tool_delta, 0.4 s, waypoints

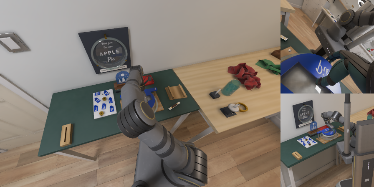R 25 565 326, 1 100 2, 28 1 -96, 59, tips 12 4 104, 20 76 105, 5 76 105. Base. Camera 1460, 0 80 60, 100 0 0

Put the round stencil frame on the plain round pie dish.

R500500507500501500486t500505500i500498500m500498500
